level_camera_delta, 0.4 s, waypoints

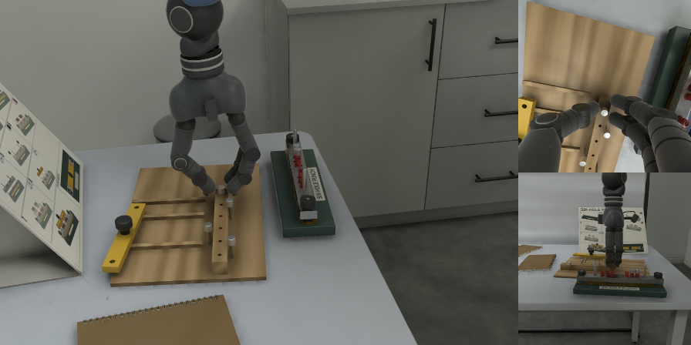R -77 503 897, 7 100 1, 98 -7 19, 14, tips 0 -19 177, 15 18 178, -15 17 178. Camera 553, -2 48 88, 100 3 0

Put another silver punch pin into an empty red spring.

R500500500500502500486t500508500i500492500m500495501
